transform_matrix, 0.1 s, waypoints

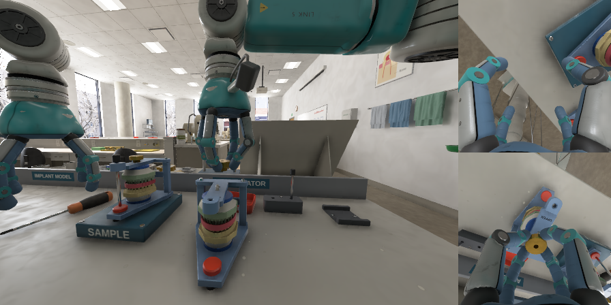R 421 -15 164, 0 1 -100, 50 86 0, 24, tips 0 -17 123, 19 0 123, 0 21 123, -18 0 123. L 425 257 128, 0 -1 -100, 100 3 0, 96, tips 0 55 123, 54 0 123, 0 -54 123, -55 0 123. Base. Camera 170 -6 207, 99 -7 -11, -7 -100 0
right matrix: -0.864 0.504 -0.005 0.421 0.504 0.864 0.007 -0.015 0.007 0.004 -1.000 0.164; gripper: 0.024; thumb: 0.000 -0.017 0.123; index: 0.019 0.000 0.123; middle: 0.000 0.021 0.123; ring: -0.018 0.000 0.123
left matrix: -0.030 1.000 0.004 0.425 1.000 0.030 -0.008 0.257 -0.008 0.003 -1.000 0.128; gripper: 0.096; thumb: 0.000 0.055 0.123; index: 0.054 0.000 0.123; middle: 0.000 -0.054 0.123; ring: -0.055 0.000 0.123
base: 0.000 0.000 0.000

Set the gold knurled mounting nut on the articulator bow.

right matrix: -0.874 0.486 0.001 0.428 0.486 0.874 0.006 -0.008 0.002 0.006 -1.000 0.145; gripper: 0.010; thumb: 0.000 -0.005 0.117; index: 0.004 0.000 0.115; middle: 0.000 0.004 0.114; ring: -0.002 0.000 0.115
left matrix: -0.021 1.000 0.001 0.425 1.000 0.021 -0.012 0.257 -0.012 0.001 -1.000 0.129; index: 0.055 0.000 0.123; middle: 0.000 -0.055 0.123; ring: -0.056 0.000 0.123
